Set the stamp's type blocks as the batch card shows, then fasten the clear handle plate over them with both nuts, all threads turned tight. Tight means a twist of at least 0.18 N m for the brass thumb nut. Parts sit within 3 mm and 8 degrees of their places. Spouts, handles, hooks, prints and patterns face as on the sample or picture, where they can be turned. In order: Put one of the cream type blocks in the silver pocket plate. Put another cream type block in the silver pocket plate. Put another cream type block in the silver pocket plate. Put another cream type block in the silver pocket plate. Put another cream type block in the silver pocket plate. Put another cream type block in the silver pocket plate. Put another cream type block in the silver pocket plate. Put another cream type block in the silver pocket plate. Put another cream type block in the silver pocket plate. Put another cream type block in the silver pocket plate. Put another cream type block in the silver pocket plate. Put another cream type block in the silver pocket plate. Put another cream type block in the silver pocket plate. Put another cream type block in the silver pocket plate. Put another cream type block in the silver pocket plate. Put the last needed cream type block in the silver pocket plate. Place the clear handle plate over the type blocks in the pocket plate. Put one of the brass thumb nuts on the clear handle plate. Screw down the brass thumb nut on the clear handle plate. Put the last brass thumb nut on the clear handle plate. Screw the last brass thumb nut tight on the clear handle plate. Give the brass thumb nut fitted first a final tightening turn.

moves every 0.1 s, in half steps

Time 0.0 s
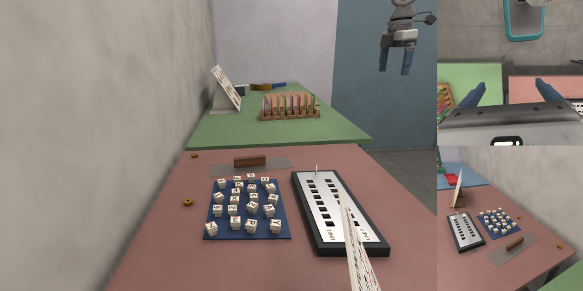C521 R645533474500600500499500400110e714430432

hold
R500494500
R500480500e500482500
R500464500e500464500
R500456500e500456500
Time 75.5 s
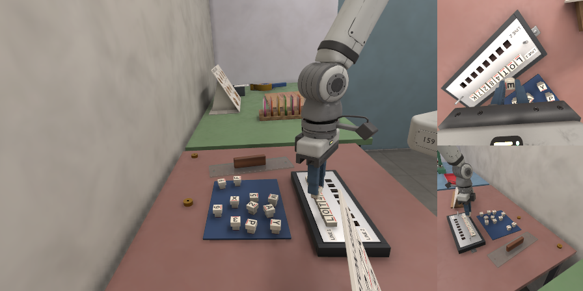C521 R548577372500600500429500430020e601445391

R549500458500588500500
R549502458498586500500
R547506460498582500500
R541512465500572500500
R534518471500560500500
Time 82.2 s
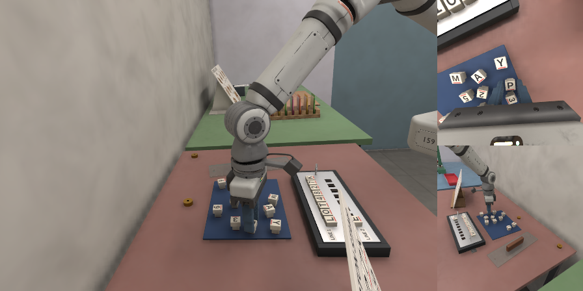C521 R510590364500600500462500407027e579474386

R500500500
hold
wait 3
R500496500
R500492500
R500478500
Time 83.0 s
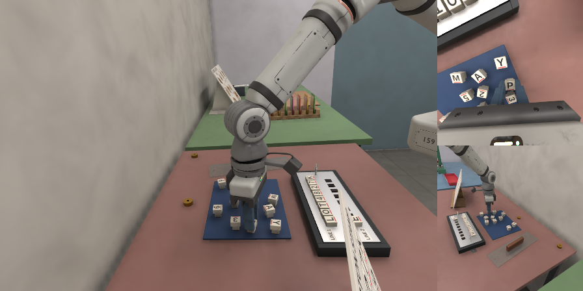C521 R510589364500600500462500407021e580474386

R502466500500498500500
R510454502500484500500
R520452503500464500500
R532458504500442500500
R542472506500424500500
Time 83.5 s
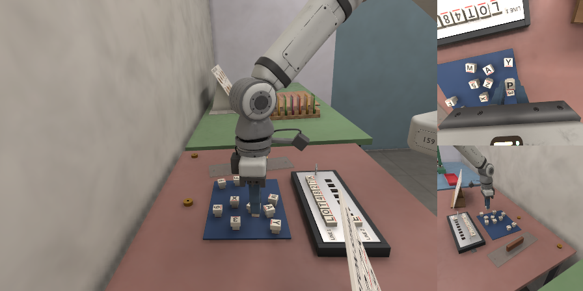C521 R514579365500600500487500401021e585465387

R546484507500416498500
R548492507500412498500
R550496506500410500500
R550496506500410500500
R550498508500410500500
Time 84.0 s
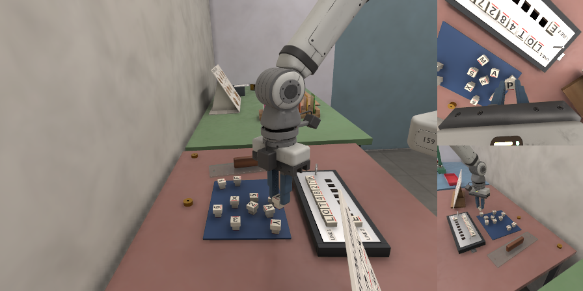C521 R527576367500600500563500422021e592455388

R550500508500410500500
R550500508500410500500
R550498508502410500500
R550500508502410500500
R548498505500408500500
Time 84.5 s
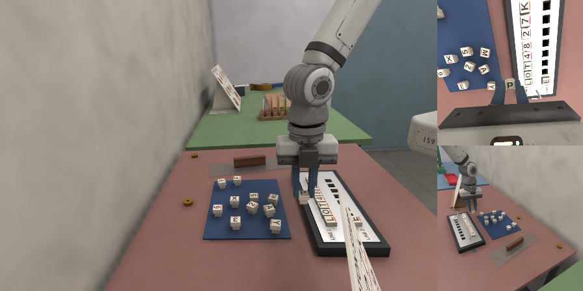C521 R540576369500600500600500495021e598448389

R550498506500408498500
R550500508500410498500
R550502508500410500500
R550500508500410500500
R548502507500412500500
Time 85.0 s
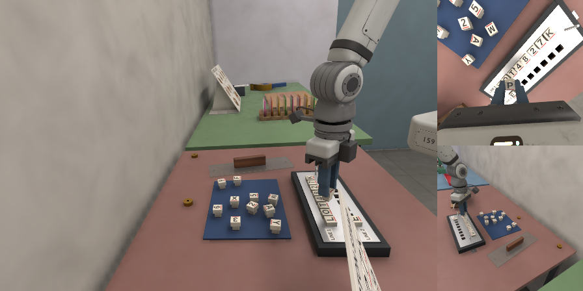C521 R553576371500600500570500571021e604443389

R546506507500414500500
R542512506500422500500
R536516504500434500500
R524522504500456500500
R512524501500478500500
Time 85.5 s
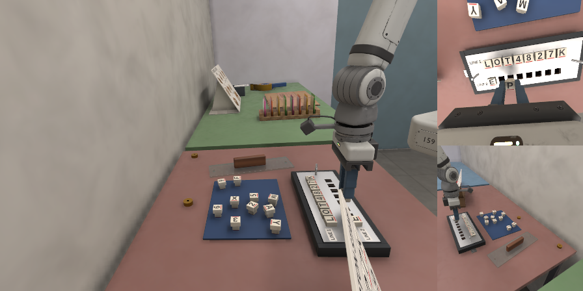C521 R564580372500600500513500599021e606441389

R504518501500492500500
R502510500
hold
R500502500500500500500
hold
